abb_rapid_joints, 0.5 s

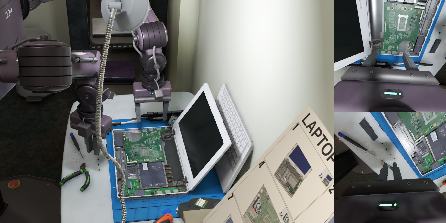R joints 103 7 -118 111 -61 3 115, 343 4 74, 0 0 -100, 98 -22 0, 14. L joints 99 39 -115 100 -70 3 80, 475 182 87, 0 1 -100, -94 -34 -1, 72. Torso joints 554. Base. Camera 718 -893 916, -14 79 -59, 98 21 4
T_ROB_R: MoveAbsJ [103.2,6.7,-118.3,111.4,-60.7,3.1,115.0], vmax, fine, tool0;
T_ROB_R: g_MoveTo 14.0;
T_ROB_L: MoveAbsJ [99.2,38.9,-115.2,100.0,-69.9,3.3,80.3], vmax, fine, tool0;
T_ROB_L: g_MoveTo 72.0;
Set_torso [553.9];
Set_base [0.0,0.0,0.0];

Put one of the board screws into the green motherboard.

T_ROB_R: MoveAbsJ [98.0,-5.5,-118.7,100.4,-59.5,2.7,110.1], vmax, fine, tool0;
T_ROB_L: MoveAbsJ [99.2,38.8,-115.1,100.0,-70.0,3.4,80.4], vmax, fine, tool0;
Set_base [0.1,0.1,0.0];
